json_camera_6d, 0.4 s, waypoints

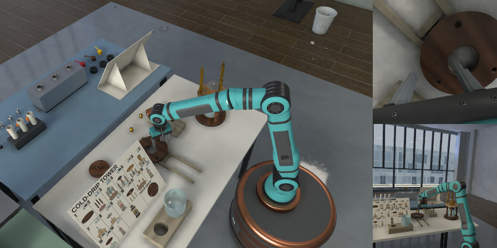R -137 97 1618, -2 66 75, -90 32 -30, 73. Base. Camera 1340, 2 -66 -75
{"arm": {"position": [-0.137, 0.097, 1.618], "rotation": [0.434, 0.684, -0.586, -0.901, 0.317, -0.297], "gripper": 0.073}, "base": [0.000, 0.000, 0.000]}

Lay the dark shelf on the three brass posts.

{"arm": {"position": [-0.136, 0.116, 1.640], "rotation": [0.433, 0.686, -0.585, -0.901, 0.315, -0.298], "gripper": 0.073}, "base": [0.000, 0.000, 0.000]}
